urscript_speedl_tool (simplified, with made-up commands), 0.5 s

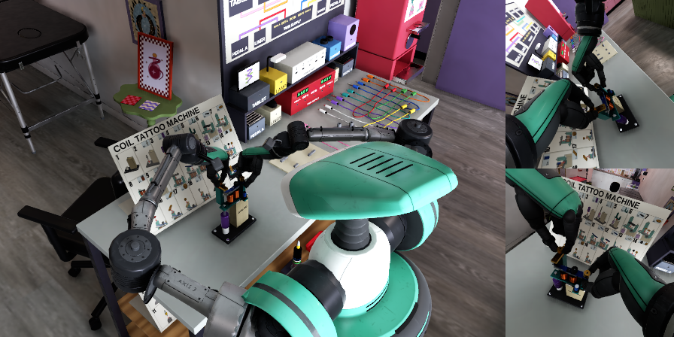R -28 890 993, -32 90 -30, -75 -4 66, 3, tips 16 34 124, 16 60 126, 7 44 63, -10 43 56, -22 42 51. L -96 850 950, 3 100 3, -60 5 -80, 0, tips 18 -37 124, 16 -58 126, 7 -45 63, -10 -43 56, -22 -41 51. Base. Camera 1950, 0 65 76, 100 0 0

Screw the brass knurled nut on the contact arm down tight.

right: speedl(in_tool([0.000, 0.000, 0.000, 0.00, 0.00, 0.00]), a=5)
right: rq_move(255)
right: set_thumb([0.000, 0.000, 0.000])
right: set_index([0.000, 0.000, 0.000])
right: set_middle([0.000, 0.000, 0.000])
right: set_ring([0.000, 0.000, 0.000])
right: set_little([0.000, 0.000, 0.000])
left: speedl(in_tool([0.000, 0.001, 0.000, 0.00, 0.01, 0.18]), a=5)
left: rq_move(255)
left: set_thumb([-0.002, 0.000, 0.000])
left: set_index([0.000, 0.000, 0.000])
left: set_middle([0.000, 0.000, 0.000])
left: set_ring([0.000, 0.000, 0.000])
left: set_little([0.000, 0.000, 0.000])
set_base([0.000, 0.000, 0.000])
